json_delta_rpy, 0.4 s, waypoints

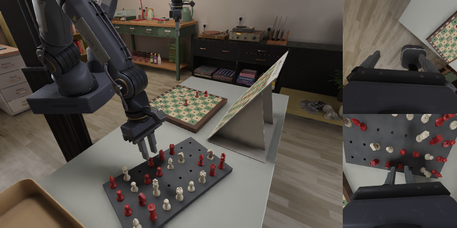R 410 -480 72, 14 -11 -98, -60 -80 0, 24. L 504 308 289, 0 0 -100, 0 -100 0, 110. Base. Camera 492 -877 468, -3 84 -55, 100 2 -2

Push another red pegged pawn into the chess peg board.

{"right": {"position": {"x": 0.8, "y": 0.4, "z": -29.2}, "rotation": {"roll": -0.1, "pitch": 0.0, "yaw": 0.0}}, "left": {"position": {"x": 0.2, "y": -0.2, "z": 0.0}, "rotation": {"roll": 0.0, "pitch": -0.1, "yaw": 0.0}}, "base": {"forward": -0.1, "left": 0.0, "turn_left": 0.0}}
